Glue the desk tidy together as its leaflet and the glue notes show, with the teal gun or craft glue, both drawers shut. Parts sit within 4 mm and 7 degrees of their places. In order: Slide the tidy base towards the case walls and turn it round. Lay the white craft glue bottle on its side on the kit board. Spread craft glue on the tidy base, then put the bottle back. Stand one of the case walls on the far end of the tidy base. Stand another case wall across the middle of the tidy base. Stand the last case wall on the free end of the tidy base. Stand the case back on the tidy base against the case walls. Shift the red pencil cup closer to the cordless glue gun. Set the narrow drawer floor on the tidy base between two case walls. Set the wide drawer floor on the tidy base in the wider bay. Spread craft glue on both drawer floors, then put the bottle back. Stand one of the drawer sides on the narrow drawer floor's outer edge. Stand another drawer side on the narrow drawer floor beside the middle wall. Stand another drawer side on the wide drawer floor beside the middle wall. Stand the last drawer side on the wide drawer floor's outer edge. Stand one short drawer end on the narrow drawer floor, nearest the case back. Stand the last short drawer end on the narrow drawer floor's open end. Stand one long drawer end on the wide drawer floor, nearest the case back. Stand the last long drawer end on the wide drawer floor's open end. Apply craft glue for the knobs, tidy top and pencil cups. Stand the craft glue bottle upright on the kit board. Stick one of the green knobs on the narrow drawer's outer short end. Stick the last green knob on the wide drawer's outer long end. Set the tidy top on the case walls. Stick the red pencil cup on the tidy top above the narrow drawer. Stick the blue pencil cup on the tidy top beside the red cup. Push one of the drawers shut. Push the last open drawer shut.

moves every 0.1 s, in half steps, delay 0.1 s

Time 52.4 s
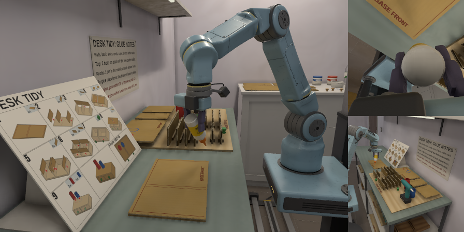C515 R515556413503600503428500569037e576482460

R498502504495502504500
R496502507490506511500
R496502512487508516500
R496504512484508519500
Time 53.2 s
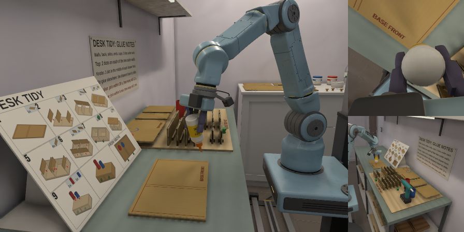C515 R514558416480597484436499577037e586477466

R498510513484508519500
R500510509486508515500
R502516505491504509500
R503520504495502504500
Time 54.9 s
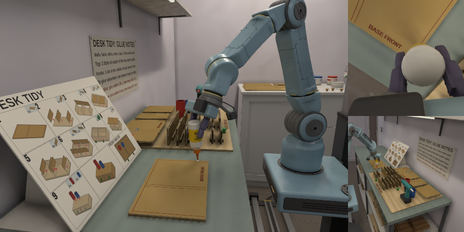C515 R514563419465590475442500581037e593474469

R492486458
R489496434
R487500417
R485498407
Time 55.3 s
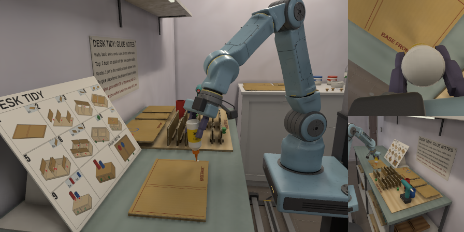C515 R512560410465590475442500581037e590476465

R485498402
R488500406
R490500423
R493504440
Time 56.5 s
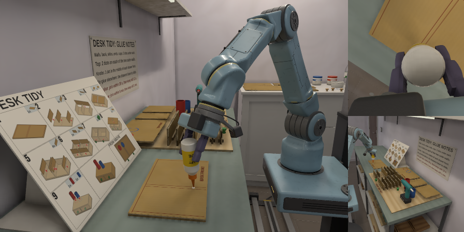C515 R508563381465590475442500581037e578484448

hold
R499498502500500500506
hold
R500500500
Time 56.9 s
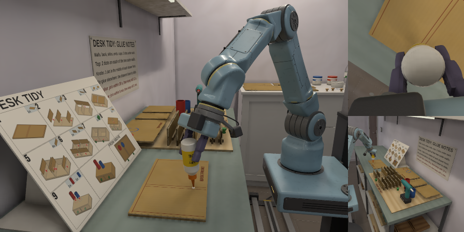C515 R508563381465590475442500581037e578484448

hold
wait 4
R498488490
R498480479
R495486457
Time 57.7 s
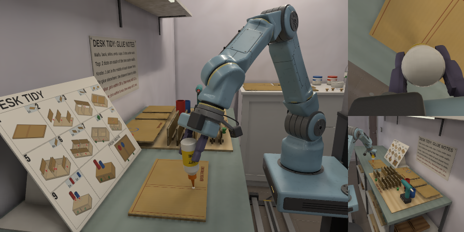C515 R508562380465590475442500581037e578484448

R491496435
R487500417
R486498414
R487500424
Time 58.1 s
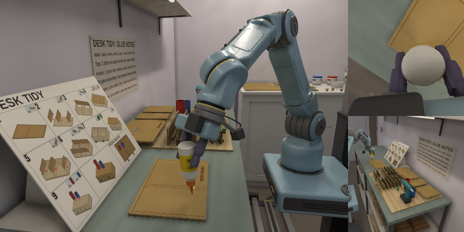C515 R506561367465590475442500581037e574489440

R493504440
R497510467497500501500
R498516486
R499512497
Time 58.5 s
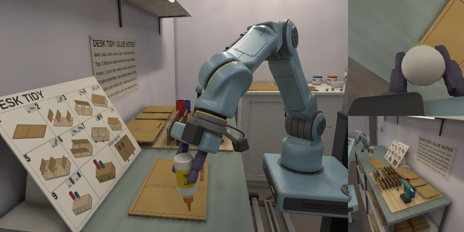C515 R504562354465590475442500581037e571496430

hold
hold
R500498500500500500490
R500500500
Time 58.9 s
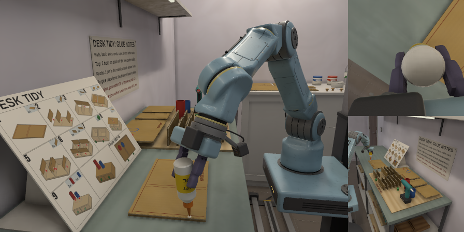C515 R504563353465590474442500581037e570497430

hold
hold
R500498500500500500506
hold
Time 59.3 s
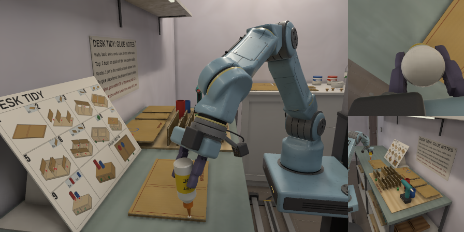C515 R504564353465590474442500581037e570497430

R499498502
R493490501
R483482502
R464486504
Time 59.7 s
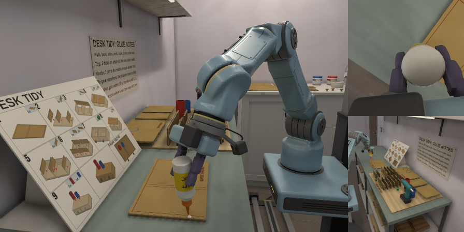C515 R503562353465590474442500581037e570497430

R444494507
R427500510
R425500511
R436500510
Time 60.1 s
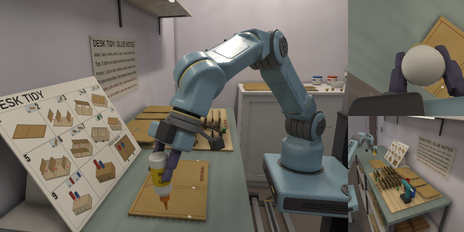C515 R490561355465590475442500581037e563502429

R452504507
R473510504
R489516503
R499510502
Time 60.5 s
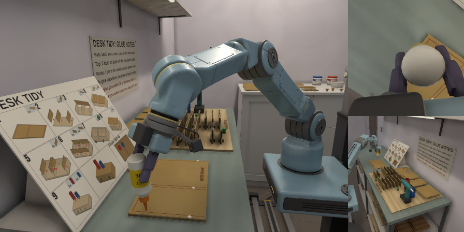C515 R481563357465590474442500581037e557509428

hold
hold
R500498500500500500490
hold
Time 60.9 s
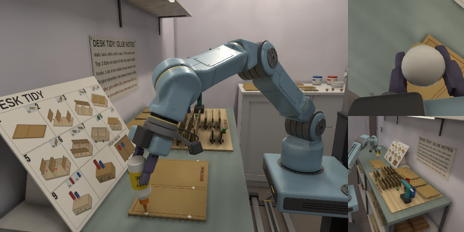C515 R481564357465590474442500581037e557509428

R500500500
hold
R500500500500500500506
hold
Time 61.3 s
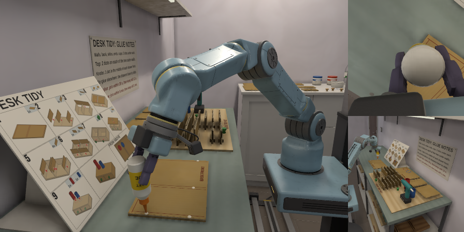C515 R481564357465590474442500581037e557509428

R499498502
R496490507
R492482516
R483484534
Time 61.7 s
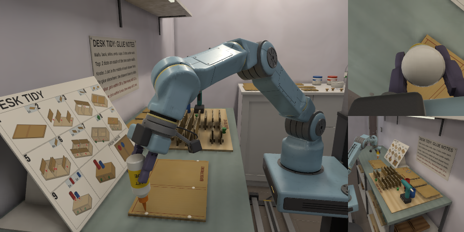C515 R480562358465590474442500581037e556509428

R473492552
R472500555
R477504549
R486510531
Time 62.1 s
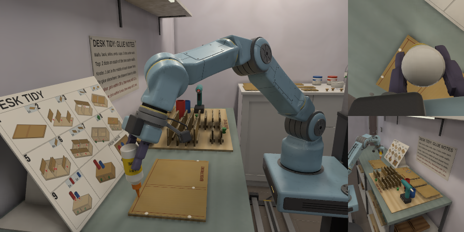C515 R475561368465590474442500581037e555507435

R494516515
R500512504
hold
hold
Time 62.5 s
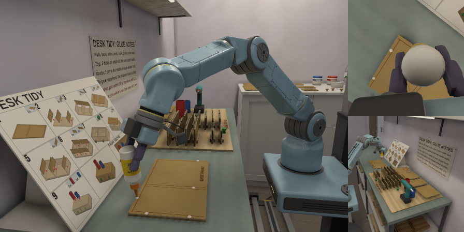C515 R474564372465590474442501581037e554506438

R500500500502500501490
hold
hold
hold
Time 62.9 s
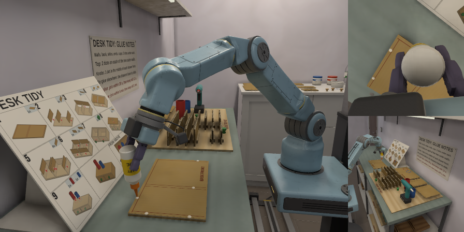C515 R474564372465590475442500581037e554506437

R501500498500500500506
hold
R500498500
R504488506
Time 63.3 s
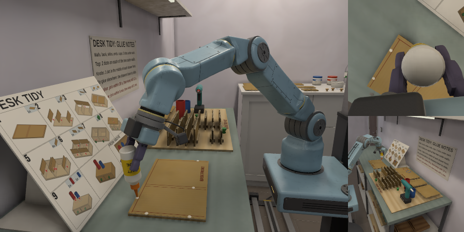C515 R474564371465590475442500581037e554506437

R511480514
R527484530
R538496544
R541498551
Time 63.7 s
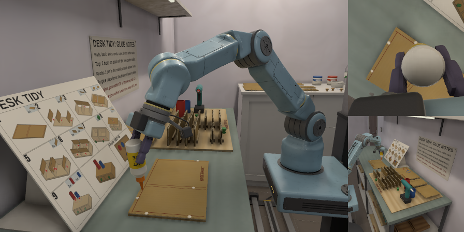C515 R478561376464590475442500581037e557502440

R540502545
R527510530
R511518513
R503514504
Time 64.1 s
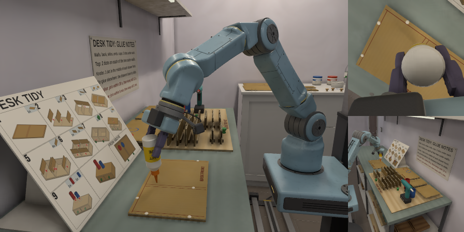C515 R485562384464590475442500581037e563493448

hold
hold
R500498500500500500490
hold
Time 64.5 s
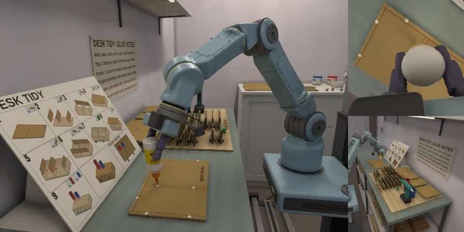C515 R485563384465590475442500581037e563493448

hold
R500500500
R500500500500500500506
hold
R499498502
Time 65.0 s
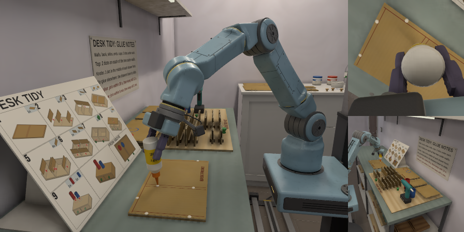C515 R485563384465590475442500581037e563493448

R496490507
R495482518
R492486538
R488494559
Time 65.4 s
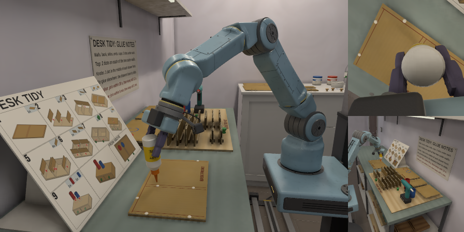C515 R484562386465590475442500581037e564492449

R485498578
R483498586
R484500579
R489504562
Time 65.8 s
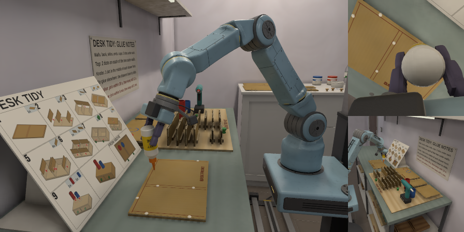C515 R481560402465590474442500581037e565489459

R495510536
R498516517
R500514504
hold
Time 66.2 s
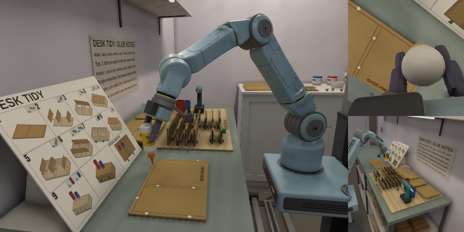C515 R480563411465590474442500581037e565488464

hold
hold
R500498500
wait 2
R498498499
hold
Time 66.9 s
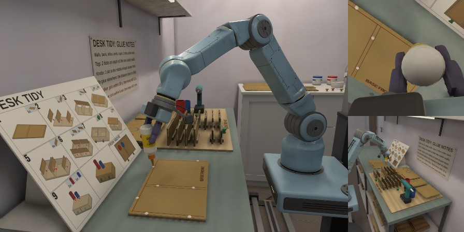C515 R480563411465590475442500581037e564488464

hold
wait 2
R502500501500500500490
hold
R500500500500500500506
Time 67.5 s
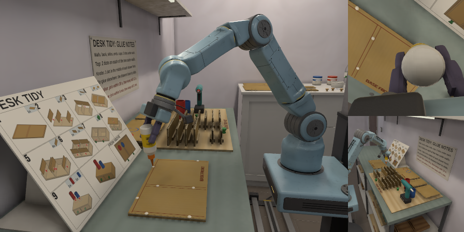C515 R480563411465590475442500581037e564488464

hold
R500498500
R504488505
R512482511e511490517
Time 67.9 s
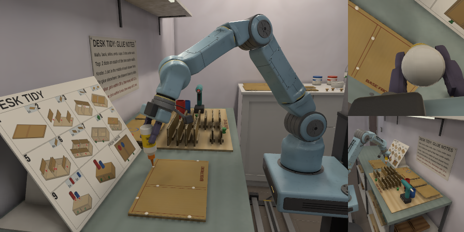C515 R480563411465590475442500581037e564488464

R527486527e525482526
R539494542e536474530
R542498544e540472527
R538502540e536478523
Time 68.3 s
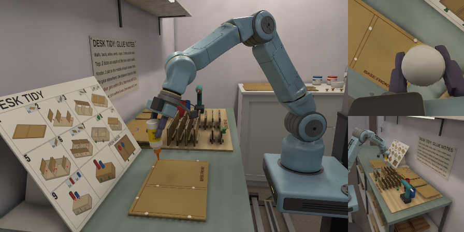C515 R485560417465590474442500581037e570485469

R526512529e521488515
R511516513e504498505
R503512504
R502504501
